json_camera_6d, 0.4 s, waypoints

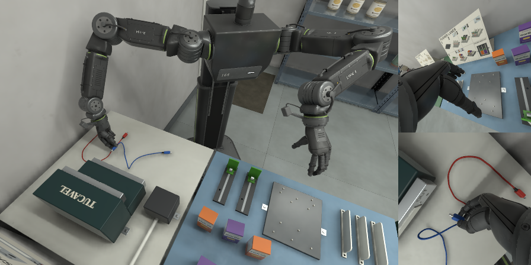R -372 57 908, 66 72 21, -60 34 73, 6, tips 14 31 104, 21 50 105, 6 51 105, -9 36 47, -19 35 42. L 319 82 634, -6 64 76, -24 -75 62, 81, tips 13 10 103, 18 -89 104, 3 -90 105, -11 -90 102, -24 -88 86. Base. Camera 800, 6 -65 -76
{"right": {"position": [-0.372, 0.057, 0.908], "rotation": [-0.455, 0.605, -0.653, -0.597, 0.337, 0.728], "gripper": 0.006, "thumb": [0.014, 0.031, 0.104], "index": [0.021, 0.050, 0.105], "middle": [0.006, 0.051, 0.105], "ring": [-0.009, 0.036, 0.047], "little": [-0.019, 0.035, 0.042]}, "left": {"position": [0.319, 0.082, 0.634], "rotation": [-0.969, 0.145, -0.199, -0.239, -0.751, 0.615], "gripper": 0.081, "thumb": [0.013, 0.010, 0.103], "index": [0.018, -0.089, 0.104], "middle": [0.003, -0.090, 0.105], "ring": [-0.011, -0.090, 0.102], "little": [-0.024, -0.088, 0.086]}, "base": [0.000, 0.000, 0.000]}

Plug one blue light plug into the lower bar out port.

{"right": {"position": [-0.376, 0.062, 0.908], "rotation": [-0.493, 0.587, -0.642, -0.586, 0.322, 0.744], "gripper": 0.000, "thumb": [0.014, 0.039, 0.101], "index": [0.019, 0.046, 0.104], "middle": [0.005, 0.046, 0.103], "ring": [-0.009, 0.036, 0.047], "little": [-0.019, 0.035, 0.042]}, "left": {"position": [0.319, 0.082, 0.634], "rotation": [-0.969, 0.145, -0.200, -0.239, -0.751, 0.615], "gripper": 0.081, "thumb": [0.013, 0.010, 0.103], "index": [0.018, -0.089, 0.104], "middle": [0.003, -0.090, 0.105], "ring": [-0.011, -0.090, 0.102], "little": [-0.024, -0.088, 0.086]}, "base": [0.000, 0.000, 0.000]}
